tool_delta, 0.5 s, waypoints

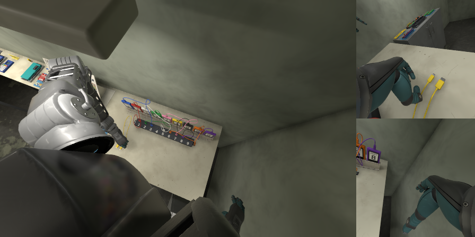R 231 712 -212, -1 100 -1, 80 1 60, 96, tips 15 -12 123, 21 106 124, 4 106 125, -13 107 122. L -401 930 125, -7 100 -3, -64 -2 77, 11, tips 17 -28 107, 18 -66 108, 6 -44 74, -10 -40 66. Base. Camera 969, 0 95 31, 100 0 0

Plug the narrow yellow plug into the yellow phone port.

R500500500 L503505515500501499499t500500500i499500500m500500500r500500500 B500500500
